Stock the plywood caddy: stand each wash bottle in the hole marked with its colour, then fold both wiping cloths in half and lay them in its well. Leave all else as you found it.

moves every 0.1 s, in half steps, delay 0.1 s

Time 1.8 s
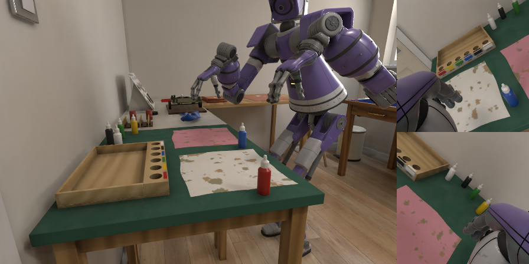C515 R508527500500600500407500464096t515488623i521606624m504606625r487607622e547531560 L566520419500600500593500536096t515512623i521394624m504394625r487393622e647518427

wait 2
Li501500500r500511501
Li502500500m501500500r500542494
Li502500500m502500500r502563467
Lm502500500r503549448
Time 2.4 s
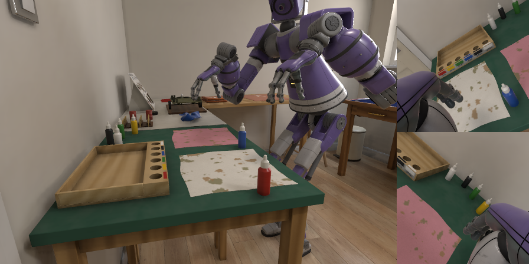C515 R508527500500600500407500464096t515488623i521606624m504606625r487607622e547531560 L566520419500600500593500536096t515512623i523395624m505394625r488439612e647518427

Lr502521457
Lr501502478
Lr500500492
hold
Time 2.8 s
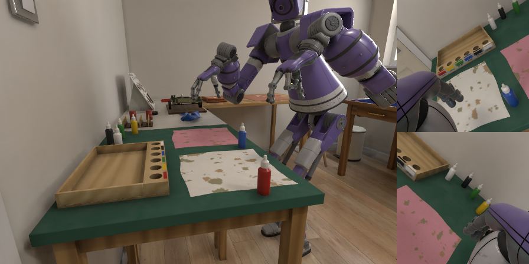C515 R508527500500600500407500464096t515488623i521606624m504606625r487607622e547531560 L566520419500600500593500536096t515512623i523394624m506394625r490460568e647518427

hold
Ri501500500r500489501
Ri502500500m501500500r500458494
Ri502500500m502500500r502437467
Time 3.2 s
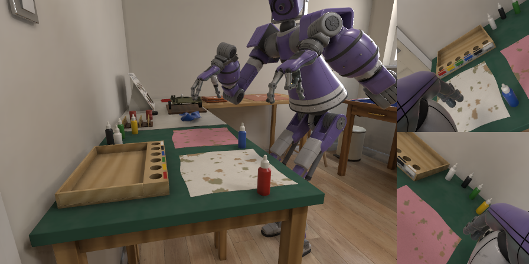C515 R508527500500600500407500464096t515488623i522605624m504606625r487589622e547531560 L566520419500600500593500536096t515512623i523394624m506394625r490460566e647518427

Rr503451448
Rr502480459
Rr501497480
Rr500499493
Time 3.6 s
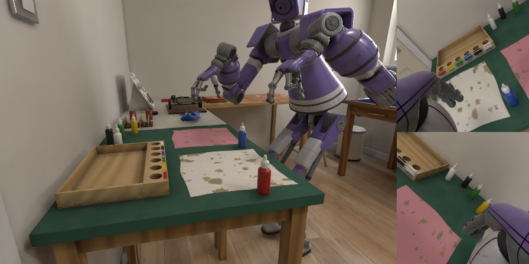C515 R508527500500600500407500464096t515488623i523606624m506606625r490540571e547531560 L566520419500600500593500536096t515512623i523394624m506394625r490460566e647518427

Rr500500495
B501501500
B503505501
B506511501
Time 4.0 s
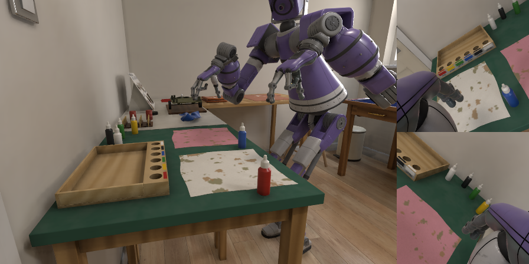C515 R508527499500600500407500464096t515488623i523606624m506606625r490540567e546531559 L566520419500600500593500536096t515512623i523394624m506394625r490460566e647518427

B509517502
B512522503
B515526503
B517529503
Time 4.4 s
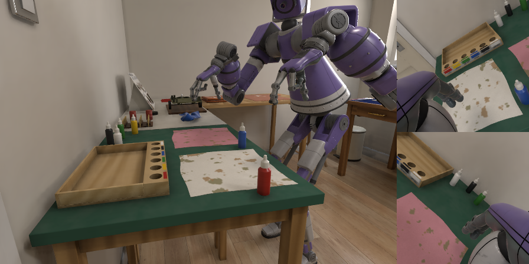C515 R507527489500600500407500463096t515488623i523606624m506606625r490540566e545531548 L565520408500600500593500537096t515512623i523394624m506394625r490460566e646518417

B518533504
B519535504
B520537504
B521538505
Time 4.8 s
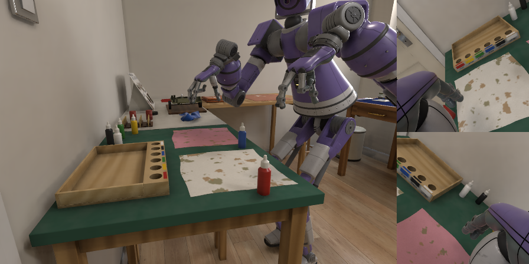C515 R505527471500600500407500462096t515488623i523606624m506606625r490540566e543531531 L564520391500600500593500538096t515512623i523394624m506394625r490460566e646518401

B521538505
B521536504
B520535504
B518532504
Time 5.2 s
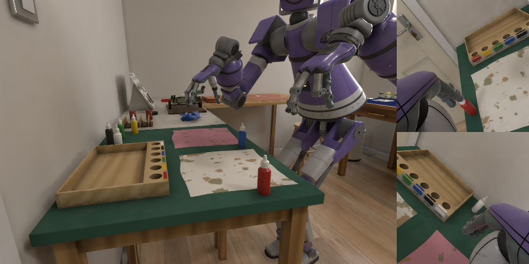C515 R503527451500600500408500461096t515488623i523606624m506606625r490540566e540531512 L563520372500600500592500539096t515512623i523394624m506394625r490460566e645518383

B516530504
B514525503
B511521502
B509516502
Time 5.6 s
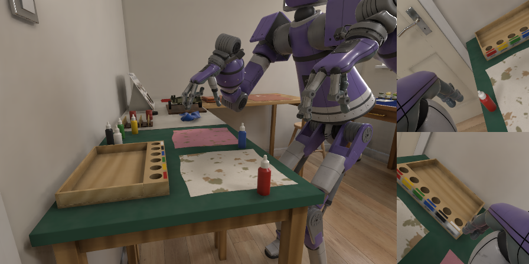C515 R502527438500600500408500460096t515488623i523606624m506606625r490540566e539531499 L563520359500600500592500540096t515512623i523394624m506394625r490460566e644518371

B506511502
B503505501
hold
hold
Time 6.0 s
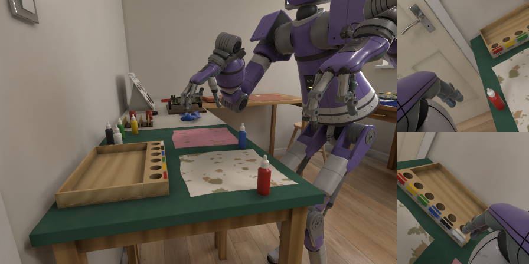C515 R502527434500600500408500460096t515488623i523606624m506606625r490540566e538531495 L563520356500600500592500540096t515512623i523394624m506394625r490460566e644518368

hold
hold
L496502499t500499500i500503501m500501500
L490504500500498500500t500494501i500510501m500507500
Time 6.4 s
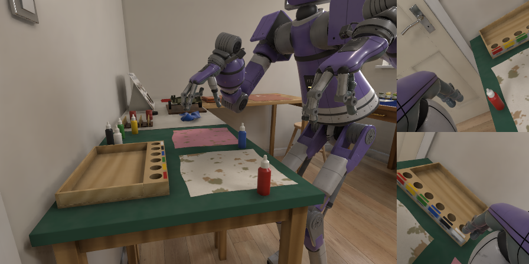C515 R502527434500600500408500460096t515488623i523606624m506606625r490540566e538531495 L563520356500600500592500540096t515512623i523395625m506394625r490460566e644518368

L482508500500496500500t500489501i500514501m500512500
L473514501500494500500t500485501i501512500m500512500
L465516501500492500500t500488500i501511500m500512500
L461518501500492500500t500488500i500511500m500512500
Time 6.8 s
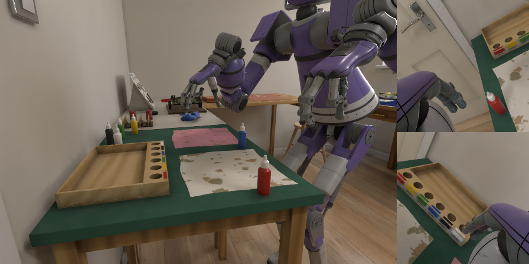C515 R502527434500600500408500460096t515488623i523606624m506606625r490540566e538531495 L558523356500600500590500544072t515496624i524412626m506408625r490460566e641517366

L457520500500492500500t500487500i500511500m500512500
L457520502500492502500t500489500i500504500m500512500
L457520502500490502500t500496500i500505500m500505500
L457520502500490500500t500497500m500504500
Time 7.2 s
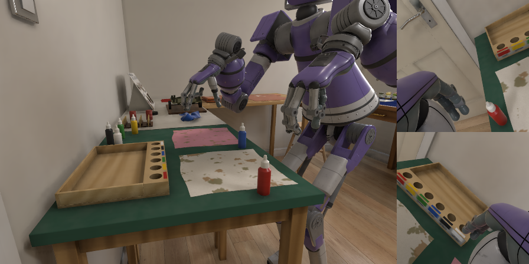C515 R502527434500600500408500460096t515488623i523606624m506606625r490540566e538531495 L549527356500600500587500549047t515484624i524421626m506423625r490460566e634518365

L457518500500492500500
L457518500500492502500t501488498i499506499m500507498r500499498
L459520502500492502500t500499500i500501500m500501500r500499500
L459520502500492500500i500499500m500499500r500500501
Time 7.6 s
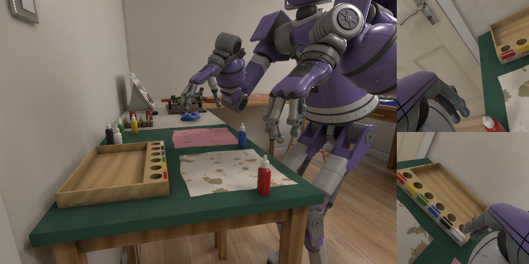C515 R502527434500600500408500460096t515488623i523606624m506606625r490540566e538531495 L540531356500600500584500555035t516477624i523427625m506427624r490459565e626520365

L463518501500492500500
L469514500500492502500
L477510502
L485506501498498500500
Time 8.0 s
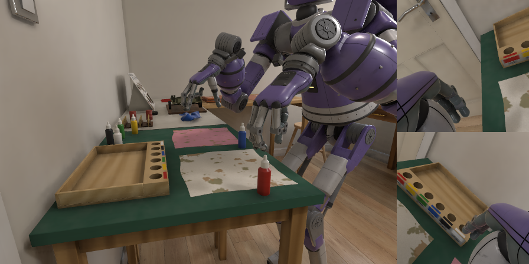C515 R502527434500600500408500460096t515488623i523606624m506606625r490540566e538531495 L533534357500600500581500559043t515482624i523425625m506425625r490460566e619522367

hold
L498500500500498500500
L500500498
hold
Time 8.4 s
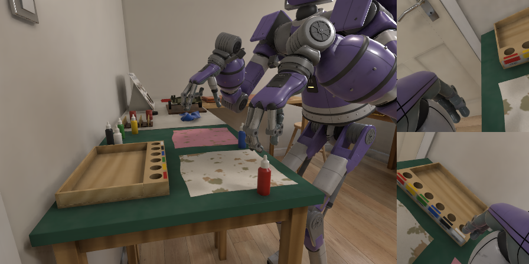C515 R502527434500600500408500460096t515488623i523606624m506606625r490540566e538531495 L532535357500600500580500560043t515482624i523425625m506425625r490460566e618522367

hold
L502508500
L502518502
L502536502
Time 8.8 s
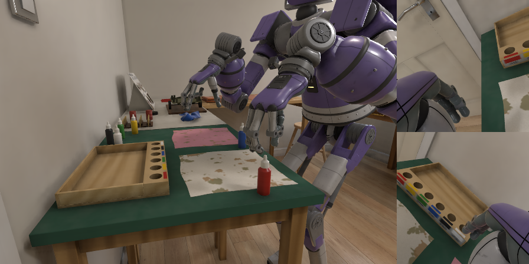C515 R502527434500600500408500460096t515488623i523606624m506606625r490540566e538531495 L532536357500600500580500560043t515482624i523425625m506425625r490460566e619522367

L500552500
L500558500
L500558502t500497500i500503500m500502500
L500544500t500495500i500505500m500504500
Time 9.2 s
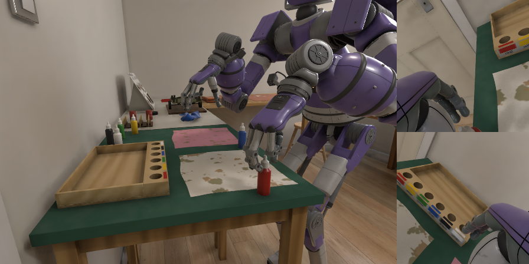C515 R502527434500600500408500460096t515488623i523606624m506606625r490540566e538531495 L532548357500600500580500560042t515481624i523425625m506425625r490460566e623526370

L500528500t500495500i500505500m500504500
L500512500t500496500m500504500
Lt500496499i500502500m500501500r500500499
Lt500499500m500501500
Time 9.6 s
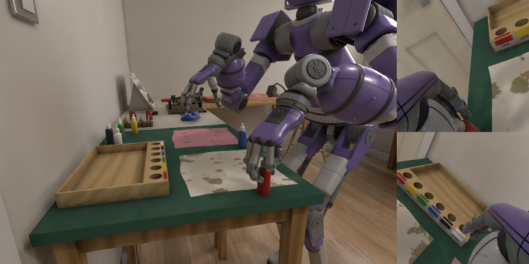C515 R502527434500600500408500460096t515488623i523606624m506606625r490540566e538531495 L532552357500600500580500560032t515476624i523430625m506430625r490460566e624527372

Lt500498500i500502500m500501500
Lt500494499i500504499m500503499r500500498
Lt500497500i500505500m500504500r500500501
Lt500497500i500504500r500500501
Lt500503501i500498501m500503501
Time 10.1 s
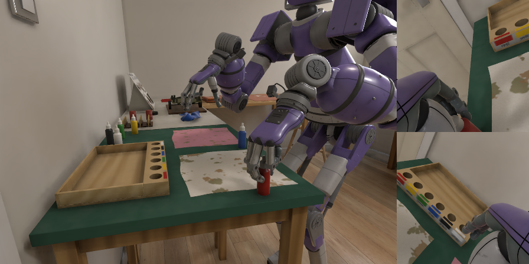C515 R502527434500600500408500460096t515488623i523606624m506606625r490540566e538531495 L532552357500600500580500560024t515472624i524434625m506433625r490460565e624527372

Lt500502500i500497500m500504500
Li500498500m500504500
Lm500505500
Lt500497500i500502500m501500500
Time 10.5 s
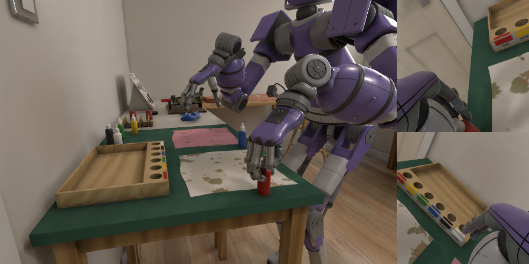C515 R502527434500600500408500460096t515488623i523606624m506606625r490540566e538531495 L532552357500600500580500560026t515475624i524432626m506437625r490460566e624527372

Lt500492499i500504499m500501499r500500498
Lt500493499i500503499r500500497
L500498500i500502500m500504499r500500497
L500490500i500502500r500500497
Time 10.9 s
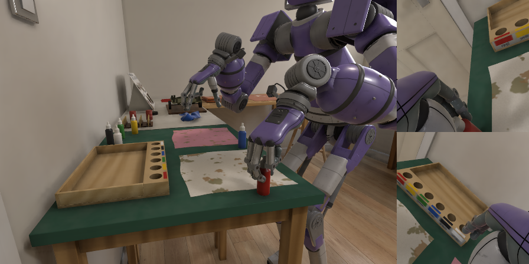C515 R502527434500600500408500460096t515488623i523606624m506606625r490540566e538531495 L532552357500600500580500560022t515472624i524435625m506436625r490460564e624527372

L500476500t500494498i500503499m500505498r500500497
L498456500t500493498i499503499m499506498r500500497
L494440499500502500500r500499497
L482442500500504500500m500505498
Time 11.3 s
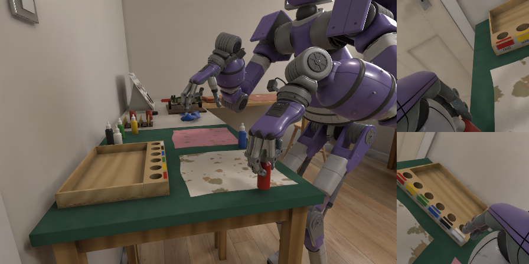C515 R502527434500600500408500460096t515488623i523606624m506606625r490540566e538531495 L532545357500600500580500560021t515472624i523436625m506437625r490460560e621525369

L463456503500506500500r500499498
L437476508500508500500
L417490510500512500500
L402498511500514500500t500492498r500499499
